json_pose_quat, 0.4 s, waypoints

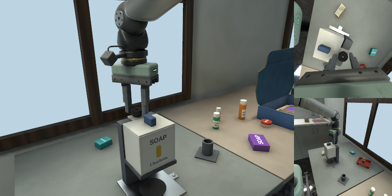R 474 112 221, 1 0 -100, 87 49 1, 40. Camera 38 348 413, 81 -50 -31, -54 -84 -4
{"arm": {"position": [0.474, 0.112, 0.221], "rotation": [0.002, 0.506, 0.862, 0.002], "gripper": 0.040}}

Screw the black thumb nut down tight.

{"arm": {"rotation": [0.001, 0.058, 0.998, 0.003]}}
